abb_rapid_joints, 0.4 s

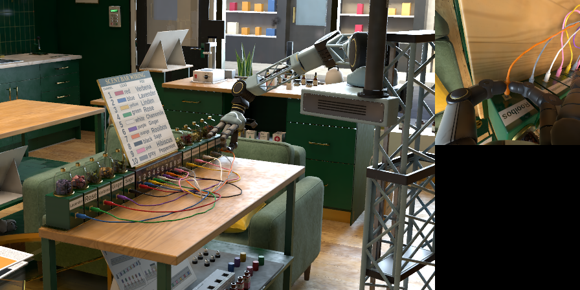R joints 47 90 58 63 -39 65 -111, 812 -147 919, -9 52 -85, -26 81 52, 3, tips 0 -14 158, 30 125 156, 0 12 161, -30 127 155. Torso joints 752. Base. Camera -1015 1937 1569, 65 -73 -22, -74 -67 2
MoveAbsJ [46.8,90.5,57.9,63.1,-39.2,64.9,-110.5], vmax, fine, tool0;
g_MoveTo 3.1;
Set_thumb [0.0,-14.2,157.5];
Set_index [30.3,125.1,156.3];
Set_middle [0.0,12.2,160.8];
Set_ring [-30.3,126.7,155.1];
Set_torso [752.0];
Set_base [0.0,0.0,0.0];

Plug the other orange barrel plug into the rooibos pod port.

MoveAbsJ [46.3,90.7,57.9,62.4,-39.1,65.0,-110.6], vmax, fine, tool0;
g_MoveTo 0.0;
Set_thumb [0.0,-6.1,152.4];
Set_index [30.3,124.3,156.7];
Set_middle [0.0,0.1,154.4];
Set_ring [-30.3,126.6,155.2];
